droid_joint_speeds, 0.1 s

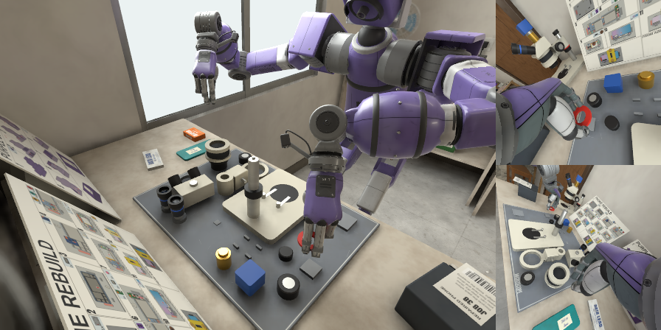R joints 62 67 2 117 91 -91 -7, 446 -310 217, 0 0 -100, 76 65 0, 4, tips 15 37 125, 24 56 125, 6 57 125, -10 40 66. L joints 125 39 -101 103 54 -89 103, 587 176 92, 0 0 -100, -81 -59 0, 40, tips 15 -19 124, 24 -73 126, 6 -74 126, -10 -42 56. Torso joints 342. Base. Camera 932 361 514, -58 -60 -55, -72 69 -1

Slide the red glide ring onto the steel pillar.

[-0.02, 0.00, 0.02, 0.00, 0.00, 0.00, -0.01, 0.95, 0.000, 0.000, 0.000, 0.000, 0.000, 0.000, 0.000, 0.000, 0.000, 0.000, 0.000, 0.000, 0.24, -0.21, 0.26, 0.04, 0.29, -0.22, -0.30, 0.75, 0.000, 0.000, 0.000, 0.000, 0.000, 0.000, 0.000, 0.000, 0.000, 0.000, 0.000, 0.000, 0.000, 0.000, 0.000, 0.00]
